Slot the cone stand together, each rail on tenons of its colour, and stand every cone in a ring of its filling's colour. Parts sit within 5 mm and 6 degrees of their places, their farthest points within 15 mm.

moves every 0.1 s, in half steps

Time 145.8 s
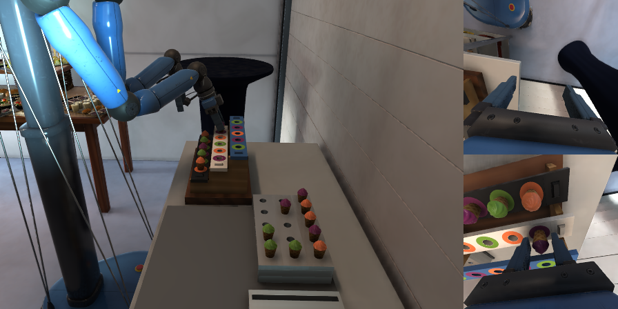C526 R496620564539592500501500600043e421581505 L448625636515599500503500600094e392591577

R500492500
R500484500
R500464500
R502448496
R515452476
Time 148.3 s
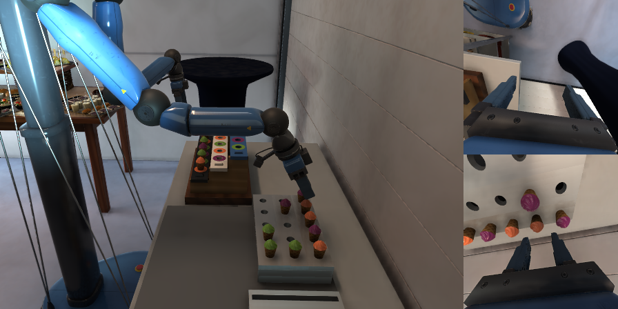C526 R559626453547588500501499600043e452568465 L448625636515599500503500600094e392591577

R505518493
R500508502498500498500
hold
hold
hold
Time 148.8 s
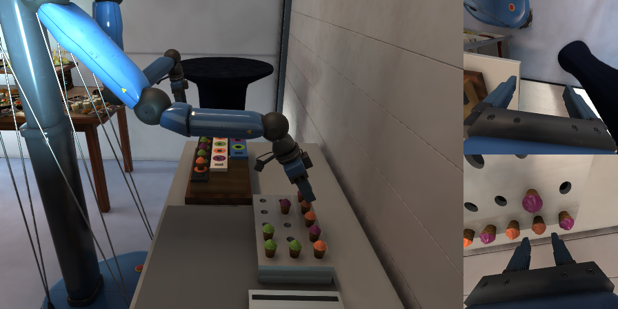C526 R560628453548588500501500600043e453568464 L448625636515599500503500600094e392591577

R500504500
R502512502
R502526502
R500538502
R500538500
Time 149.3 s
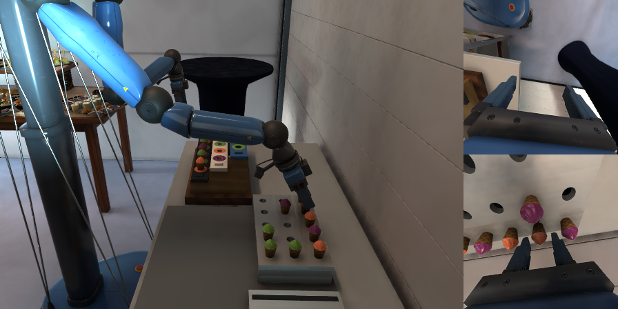C526 R560633453548588500501500600043e454567464 L448625636515599500503500600094e392591577

R500530500
R500518498
R500508500
hold
hold
hold
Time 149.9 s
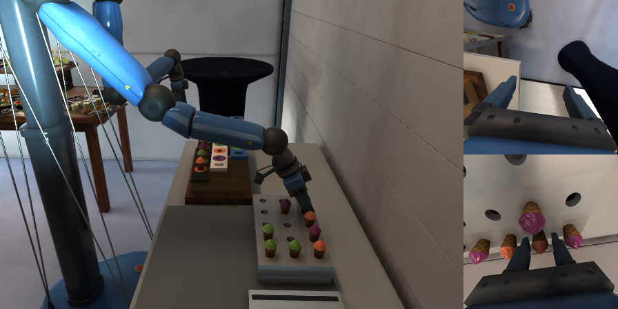C526 R560638453548588500501500600043e455565464 L448625636515599500503500600094e392591577

R500500500500500500490
hold
hold
hold
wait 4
R498498500500500500497
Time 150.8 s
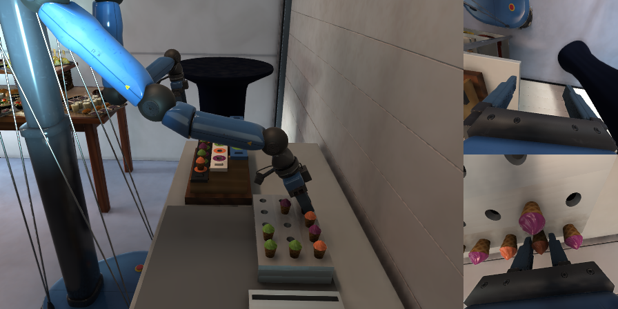C526 R560638453548588500501500600033e456565464 L448625636515599500503500600094e392591577

hold
R500498500
R500494500
R500474502
R500448500
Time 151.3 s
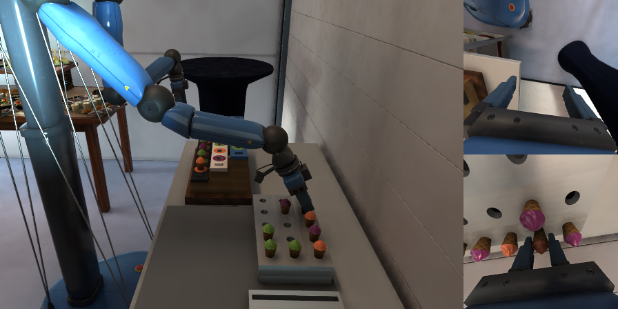C526 R560636453548588500501500600031e455566464 L448625636515599500503500600094e392591577

R498426504
R493412511
R478412533
R460422561
R445434586
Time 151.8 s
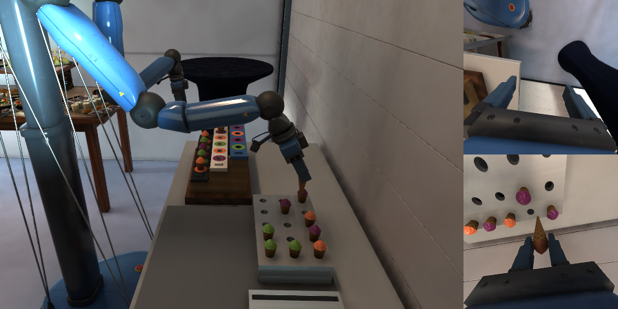C526 R557616458548587499501500600031e448572468 L448625636514599500503500600094e392591577

R435446599
R432456604
R432462606
R430466606
R430470608
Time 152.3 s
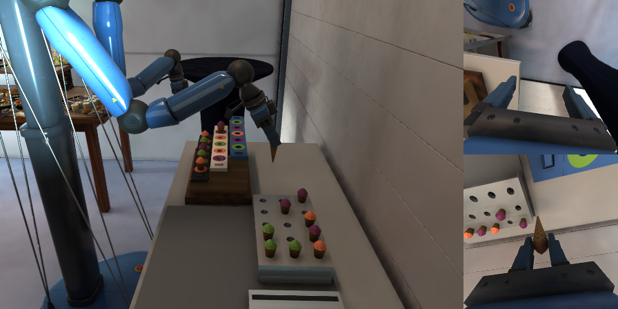C526 R537601488549587499501500600031e435580479 L448625636515599500503500600094e392591577

R430472608
R429474610
R429478610
R429482612
R429486612
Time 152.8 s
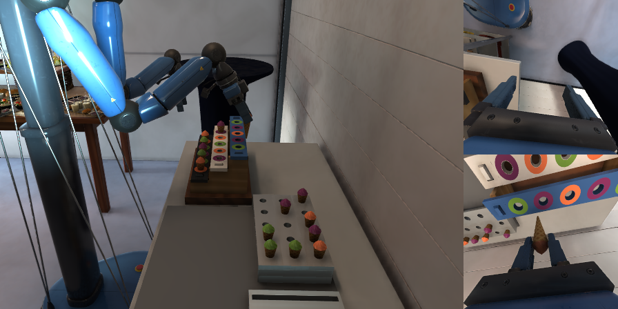C526 R517594518549587499501500600031e426583489 L448625636515599500503500600094e392591577

R427494610
R430506608
R434520603
R445538582
R465556552
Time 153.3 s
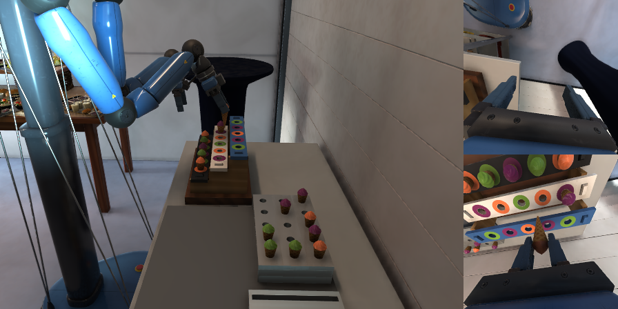C526 R499598546548587499501500600031e419584498 L448625637515599500503500600094e392591577

R483554526
R495536509
R498518500
hold
R500500500
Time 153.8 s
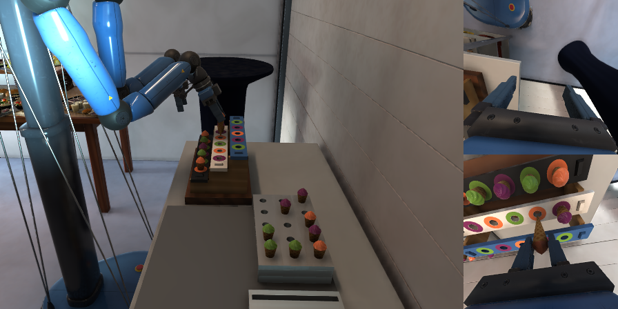C526 R497606549548588499501500600031e416585497 L448625636515599500503500600094e392591577

hold
hold
R500502500
R500508500
R500522500
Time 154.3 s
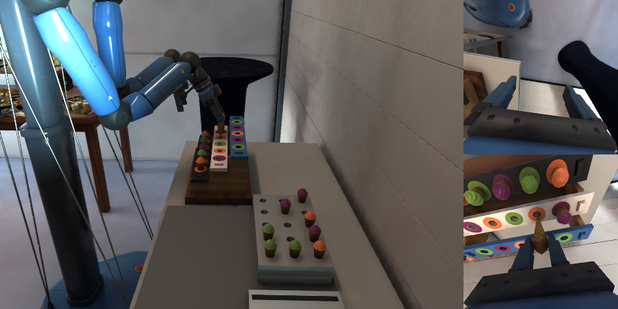C526 R497607549548588500501500600031e416585497 L448625636515599500503500600094e392591577

R498534500
R498544500
R498546500
R500538498
R500526500
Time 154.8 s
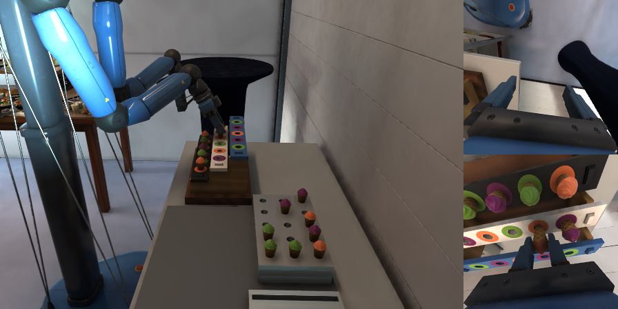C526 R497617549548588499501500600031e414586494 L448625636515599500503500600094e392591577

R500514500
R498506500
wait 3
R500500500500500500512
hold
hold
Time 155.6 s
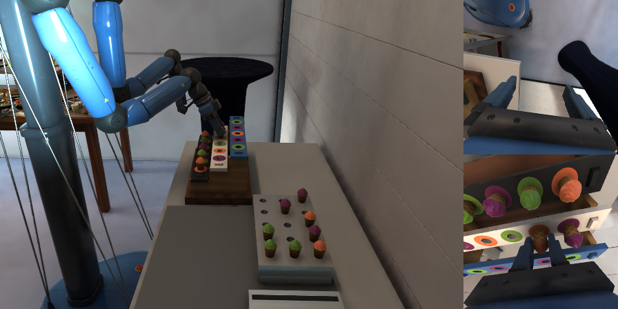C526 R497620549548588499501500600031e413586494 L448625636515599500503500600094e392591577

hold
hold
hold
R500496500
R500490500
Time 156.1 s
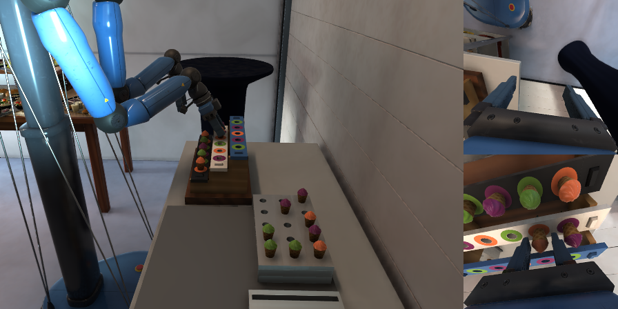C526 R497620549548588499501500600043e413586494 L448625636515599500503500600094e392591577

R500472500
R500450500
R504440482
R512446453
R522462422500500502500
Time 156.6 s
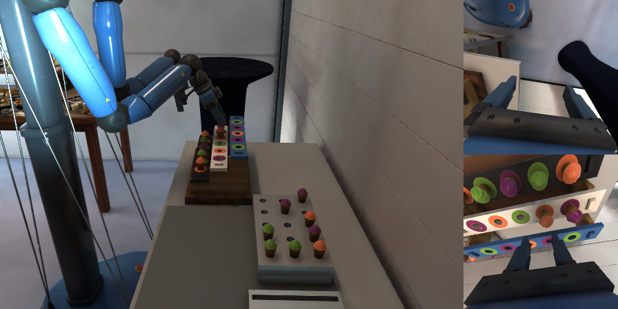C526 R498607542548588500501500600043e415586494 L448625637515599500503500600094e392591577

R530480395
R532492377500502502500
R532498373499502504500
R532502373499500504500
R534504375500500502500
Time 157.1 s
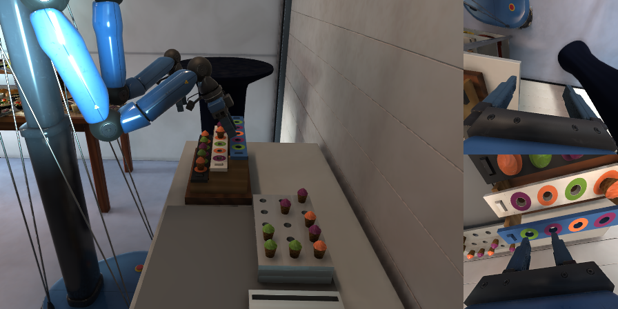C526 R507606508545589500501499600043e414588483 L448625636515599500503500600094e392591577

R534508375500500502500
R532510375499500504500
R532512375
R534512375498502504500
R532514375
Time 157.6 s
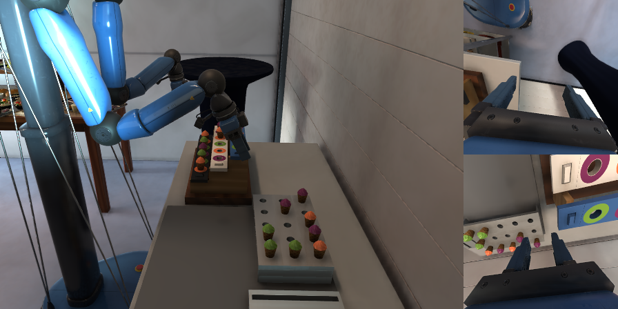C526 R517609474542591500501499600043e418587474 L448625636515599500503500600094e392591577

R532516375500500502500
R532520375499500504500
R534522377
R532530379500500502500
R531536381500500502500
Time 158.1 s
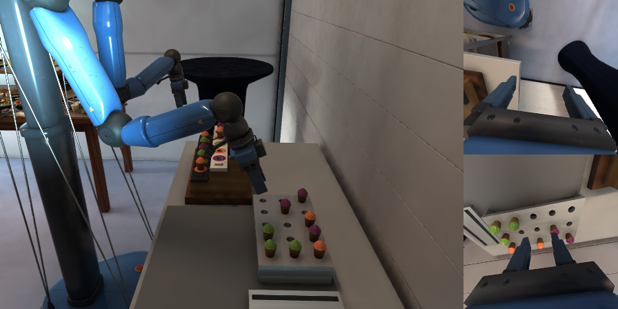C526 R526616439540592501501499600043e427583463 L448625636515599500503500600094e392591577

R527546397498502502500
R522556422
R514550453
R506532483
R500516498
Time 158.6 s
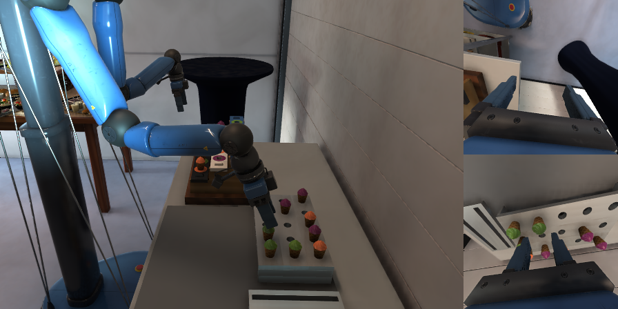C526 R530628424539592500502500600043e434579456 L448625636515599500503500600094e392591577

hold
R500500502500500500500
hold
hold
hold
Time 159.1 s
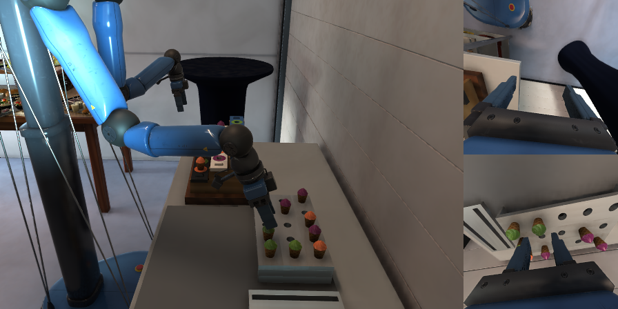C526 R530628424539592500502500600043e433579456 L448625636515599500503500600094e392591577

R500504500
R500512500
R500526500
R500540500
R500538500
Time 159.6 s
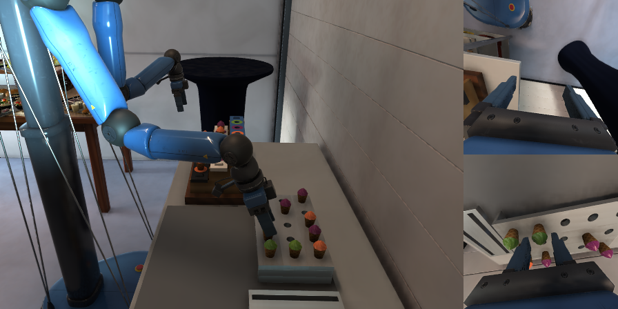C526 R530635424539592500502500600043e433579456 L448625636515599500503500600094e392591577

R500530500
R500518500
R500508500
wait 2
R500498500500500500490
hold
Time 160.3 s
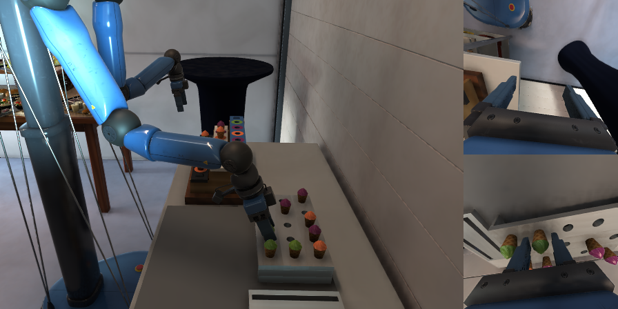C526 R530638424539592500502500600043e434579456 L448625636515599500503500600094e392591577

hold
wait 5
R500500500500500500497
hold
R498498500
R498492500
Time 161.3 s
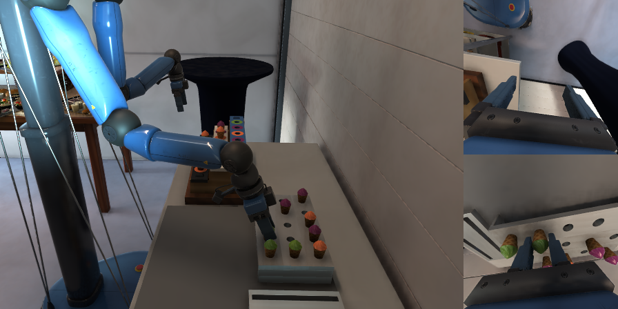C526 R530638424539592500502500600032e434579456 L448625636515599500503500600094e392591577

R500474502
R500448500
R498420504
R496394512
R490388533
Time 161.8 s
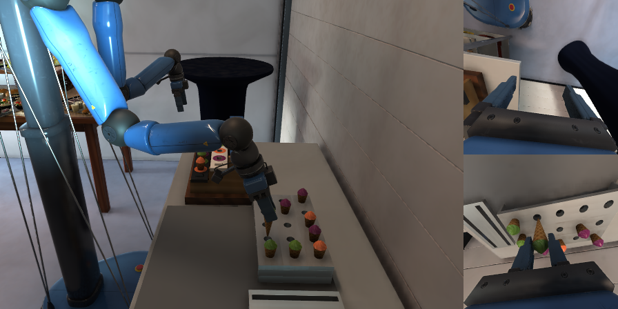C526 R530624425539592500502500600031e434579456 L448625636515599500503500600094e392591577

R482398562
R472418589
R468434607
R465452616
R464464620
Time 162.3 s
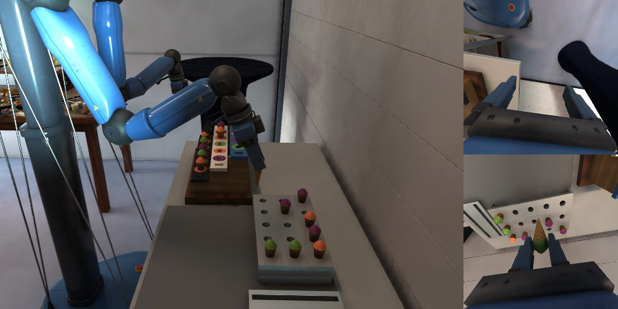C526 R523600446539592499502500600031e430583465 L448625636515599500503500600094e392591577

R464474624
R462482626
R462486626
R462490626
R462494626
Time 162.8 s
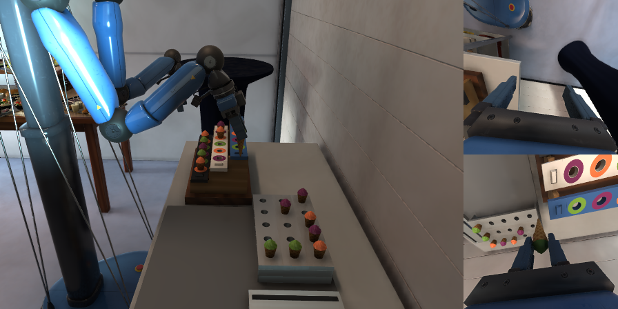C526 R512594483539592499502500600031e423586477 L448625636515599500503500600094e392591577

R462496626
R464500626
R464504626
R464512622
R465522616
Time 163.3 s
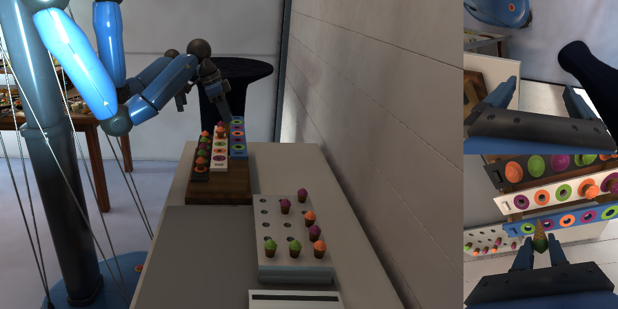C526 R502595518539592499502500600031e420586488 L448625636515599500503500600094e392591577

R469536597
R477550568
R487548537
R496530514
R500514500
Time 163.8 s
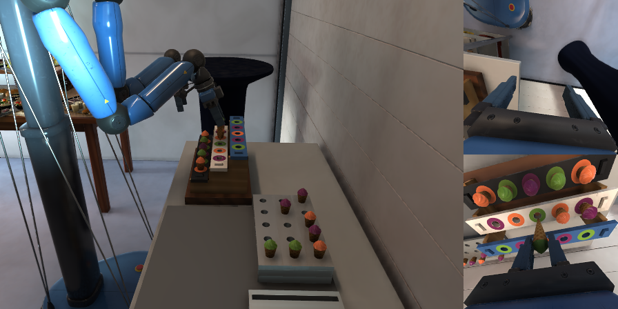C526 R496606535539592499502500600031e416586491 L448625636515599500503500600094e392591577

R500506498
hold
hold
R500502500
R500508498
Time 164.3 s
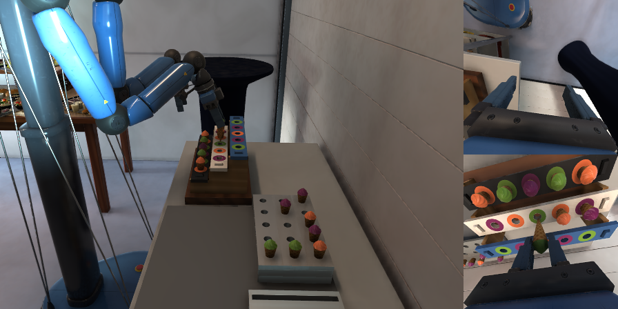C526 R497606534539592500502500600031e416586491 L448625636515599500503500600094e392591577

R500522498
R498536498
R498544498
R500544500
R500536500
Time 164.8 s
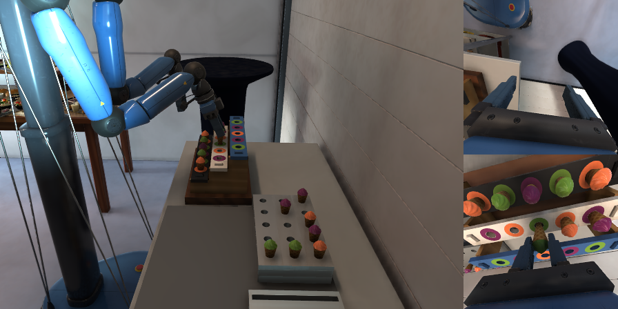C526 R497616534539592500502500600031e413587489 L448625636515599500503500600094e392591577

R498526500
R500516500
hold
R500500500
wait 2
R500500500500500500512
hold
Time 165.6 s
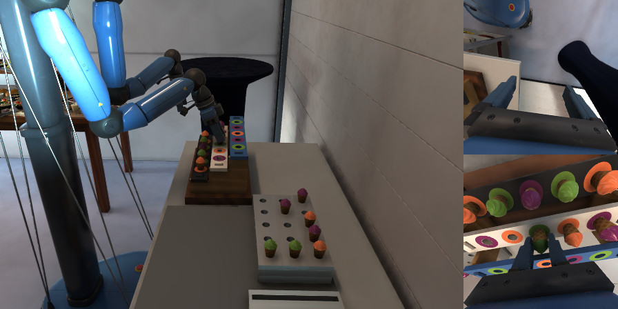C526 R496620534539592500502500600031e412588488 L448625636515599500503500600094e392591577

hold
hold
hold
hold
R500496500
R500490500
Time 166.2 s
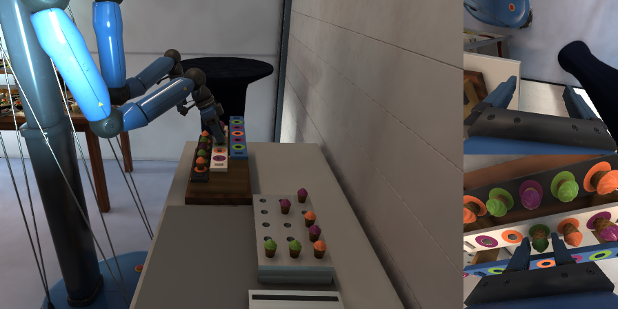C526 R497620534539592500502500600043e412588488 L448625636515599500503500600094e392591577

R500472500
R500450500
R508442485
R525450461
R543466433500500498500
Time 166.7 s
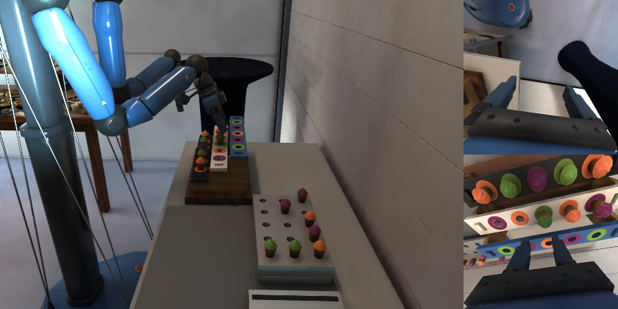C526 R500608528539592500501500600043e416587489 L448625637515599500503500600094e392591577

R560484409
R568500396499500496500
R570508392499500494500
R570512392499500494500
R572516392499500494500
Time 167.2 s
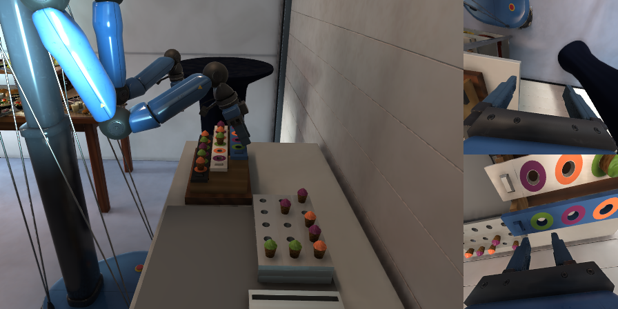C526 R517608502543590500501500600043e421586482 L448625636515599500503500600094e392591577

R572518394499500494500
R570520394499500494500
R570520392499500492500
R570522392501502492500
R570524394501502494500
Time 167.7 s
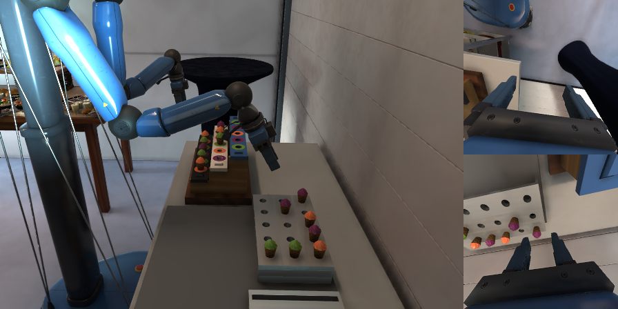C526 R539615470548588500502499600043e431582473 L448625636515599500503500600094e392591577

R570526394499500494500
R570528394499500494500
R570530398499500494500
R562534409
R548538427
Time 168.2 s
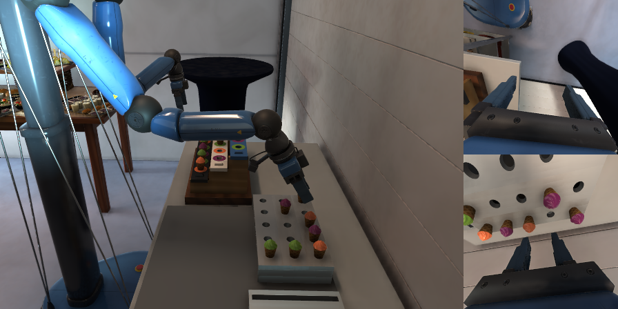C526 R557623442552586500501500600043e447572462 L448625636515599500503500600094e392591577

R530534453500500498500
R514522482
R504510499
R499502504
hold
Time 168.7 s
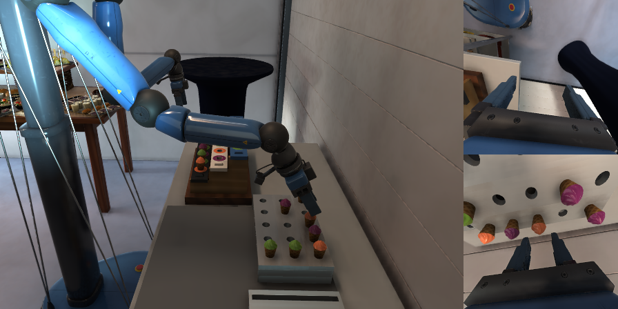C526 R560628438552585500501499600043e452567458 L448625636515599500503500600094e392591577

hold
hold
R500506500
R500512500
R500526500
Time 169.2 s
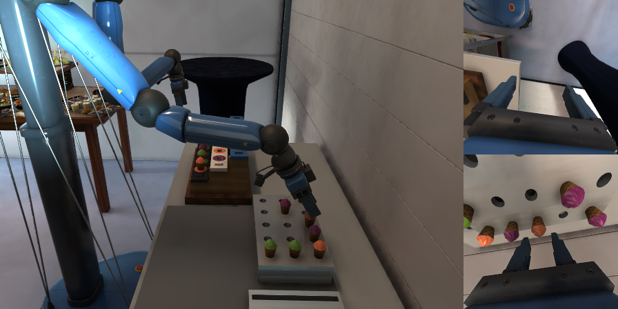C526 R560630438552585500501500600043e453567458 L448625636515599500503500600094e392591577

R500540500
R500538500
R500530498
R500518498
R500506500
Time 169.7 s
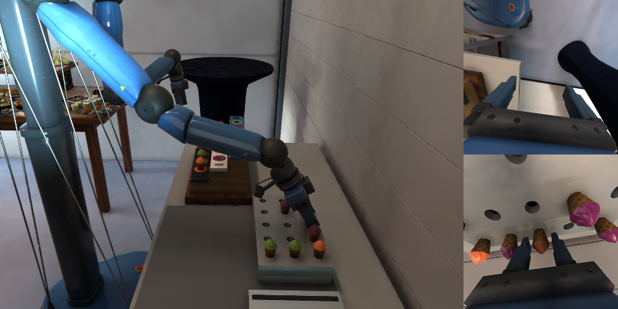C526 R560638438552585500501499600043e455564457 L448625636515599500503500600094e392591577

hold
hold
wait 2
R500500500500500500490
hold
hold
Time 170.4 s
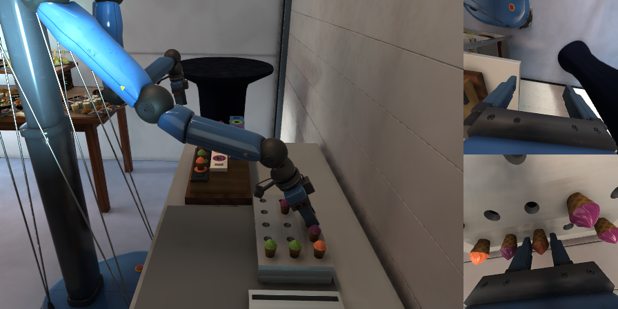C526 R560638438552585500501499600033e455564457 L448625636515599500503500600094e392591577

hold
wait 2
R500500500500500500497
hold
R500498500
R500494500
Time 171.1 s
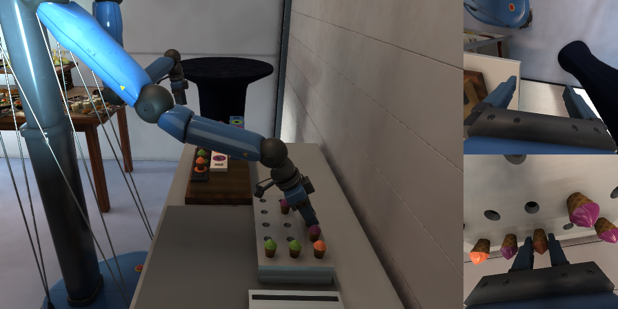C526 R560638438552585500501499600031e455564457 L448625636515599500503500600094e392591577

R498476500
R498448500
R496424503
R491410511
R478408531
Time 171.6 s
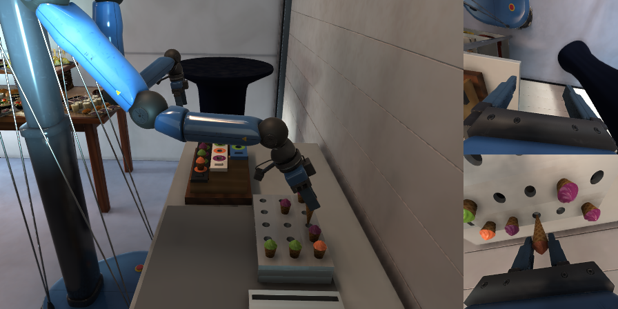C526 R559622439552585500501500600031e451568459 L448625636515599500503500600094e392591577

R456418557
R439432579
R430442592
R427452598
R425460599
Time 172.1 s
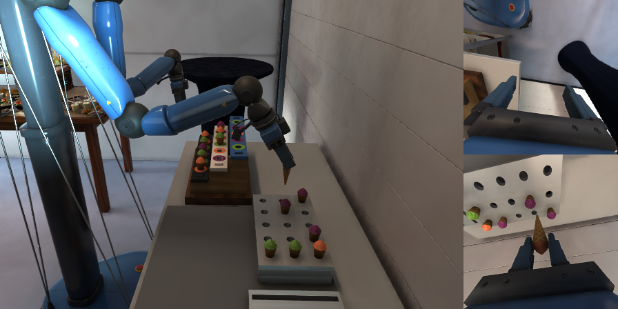C526 R543604460553585499501500600031e437579469 L448625636514599500503500600094e392591577

R423466601
R422470603
R422472603
R422474603
R422480603
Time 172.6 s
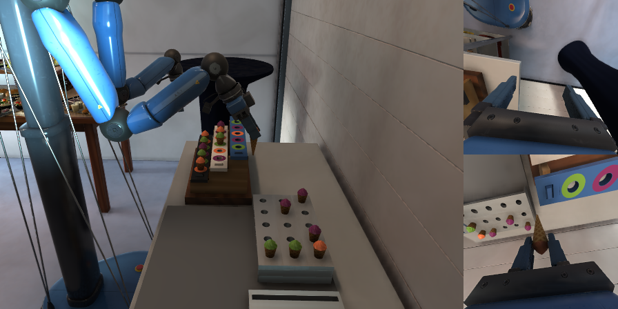C526 R523596485553585499502500600031e422586478 L448625636514599500503500600094e392591577

R420486605
R422496605
R425510601
R435532586
R452556562
